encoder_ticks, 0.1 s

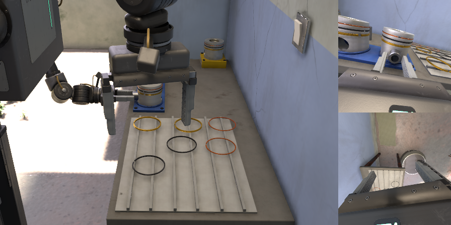R joints 149 51 -137 120 -77 31 -138, 417 -402 409, 0 0 -100, -97 -26 0, 110. L joints -34 44 -35 89 60 24 -129, 305 468 33, 100 0 0, 0 -100 0, 41. Torso joints 827. Base. Camera 441 -913 700, 1 88 -47, 100 0 2
3747,2632,491,3415,1171,2395,482,110,1663,2552,1653,3058,2733,2320,576,41,827,0,0,2048

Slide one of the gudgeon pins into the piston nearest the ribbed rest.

3748,2633,491,3416,1170,2395,482,110,1663,2552,1653,3057,2733,2320,576,18,827,0,0,2048
